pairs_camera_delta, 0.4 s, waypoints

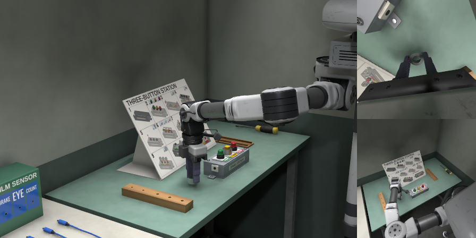R 49 191 1655, 2 96 28, 44 24 -86, 34. Camera 675, -1 -96 -28

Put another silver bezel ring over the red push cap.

position x=+14 y=-84 z=-3 rotation rx=-0.5 ry=-21.3 rz=-6.2 grip=-19
